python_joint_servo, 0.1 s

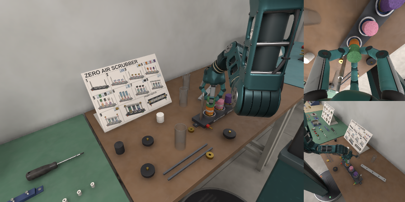R joints 48 -17 122 32 -80 128, 283 -138 913, 0 0 -100, -99 -11 0, 32, tips 0 -25 152, 21 12 152, -22 12 152. Torso joints 811. Base. Camera -113 436 1336, 72 -45 -53, -57 -82 -8
arm.servo_j([0.831, -0.293, 2.130, 0.551, -1.405, 2.232])
arm.gripper.move(0.032)
arm.move_thumb(0.000, -0.025, 0.152)
arm.move_index(0.021, 0.012, 0.152)
arm.move_middle(-0.022, 0.012, 0.152)
torso.move(0.811)
base.move(0.000, 0.000, 0.000)

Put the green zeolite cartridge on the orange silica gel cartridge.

arm.servo_j([0.833, -0.296, 2.123, 0.554, -1.397, 2.224])
arm.gripper.move(0.018)
arm.move_thumb(0.000, -0.015, 0.148)
arm.move_index(0.007, 0.004, 0.146)
arm.move_middle(-0.009, 0.003, 0.146)
